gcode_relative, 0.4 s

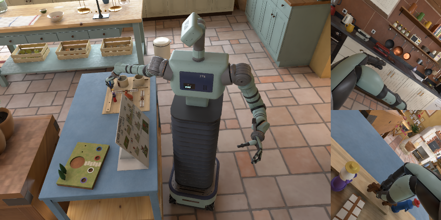R -255 -735 891, 1 -5 -100, 26 -97 5, 1, tips 12 29 105, 17 42 105, 4 43 105. L 427 288 1145, 65 -76 -9, -76 -65 -2, 81, tips 13 10 103, 18 -89 104, 3 -89 105. Base. Camera 1208 140 2134, -70 -21 -68, -23 97 -6

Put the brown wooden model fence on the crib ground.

T1 G91 G1 X12.1 Y-4.3 Z57.1 A-0.9 B-0.1 C-1.1 S0.0
T2 G91 G1 X0.0 Y-0.3 Z0.1
